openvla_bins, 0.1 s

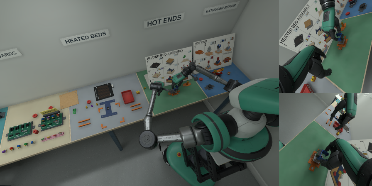R 305 -51 1201, 3 56 83, -95 27 -15, 17, tips 16 25 124, 15 69 125, 6 45 63, -10 43 56, -22 42 51. L 161 -9 1120, 2 55 83, -36 78 -51, 28, tips 15 -17 124, 15 -77 125, 7 -43 75, -10 -40 66, -21 -40 59. Base. Camera 1061, -3 -56 -83

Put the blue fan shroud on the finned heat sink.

128 130 130 127 128 128 4 128 128 128 128 128 128 128 128 128 128 128 128 128 128 128 128 128 128 128 128 128 76 128 128 128 128 128 128 128 128 128 128 128 128 128 128 128 128 128 128
